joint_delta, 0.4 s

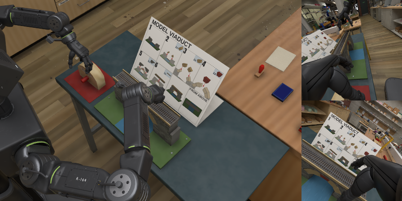R joints 125 53 -109 118 -93 59 -120, 501 -137 237, -3 17 -99, 98 20 0, 80, tips 12 -7 104, 20 86 105, 5 86 105, -8 34 55, -18 32 50. L joints 123 81 -115 128 124 -57 -5, 361 193 182, -30 -23 -93, -61 79 0, 66, tips 12 0 105, 20 -79 105, 6 -79 106, -8 -34 56, -18 -32 50. Torso joints 635. Base. Camera 160 -697 1177, 30 49 -82, 84 -54 -1

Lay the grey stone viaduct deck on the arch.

R552663497529570556346501t500500500i500500500m500500500r500500500l500500500 L499499499499499501500501t501501500i500500500m500500500r500500500l500500500 B500500500
